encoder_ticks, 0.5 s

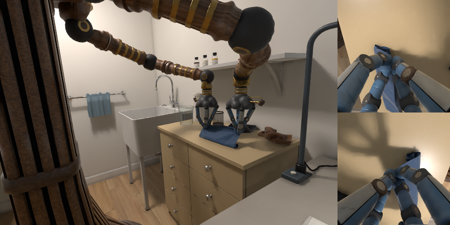R joints 43 67 -99 84 69 -81 -90, 714 -228 229, -5 0 -100, -70 71 3, 0, tips 0 -7 182, 14 2 181, 2 10 184, -12 1 182. L joints 17 71 -103 78 75 -75 -69, 682 -23 221, -5 0 -100, 71 71 -3, 0, tips 0 7 182, 14 -1 180, 4 -11 181, -10 -2 183. Torso joints 463. Base. Camera 0 -781 494, 48 86 -18, 86 -50 -7
2532,2807,927,3001,2834,1124,1023,0,0,-7,182,14,2,181,2,10,184,-12,1,182,2237,2855,874,2938,2907,1197,1258,0,0,7,182,14,-1,180,4,-11,181,-10,-2,183,463,0,0,2048

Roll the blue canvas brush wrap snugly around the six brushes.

2451,2796,951,2842,2896,1095,942,0,0,13,172,-11,0,167,0,-18,168,14,0,166,2183,2836,897,2790,2993,1173,1144,0,0,-13,172,-8,1,167,0,14,166,17,0,168,463,0,0,2048
